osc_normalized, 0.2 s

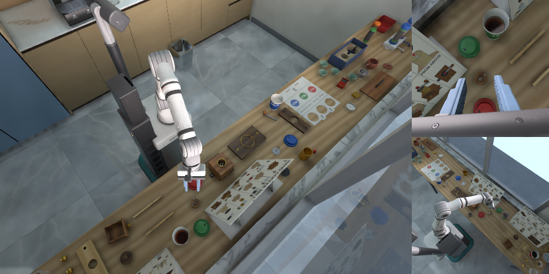R -161 -540 255, -27 -32 -91, -77 63 1, 40. Base. Camera -310 -801 1212, 32 38 -87, 77 -64 1

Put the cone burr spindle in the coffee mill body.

[0.002, 0.000, -0.117, 0.000, 0.000, 0.000, 0.28, 0.000, 0.000, 0.000]
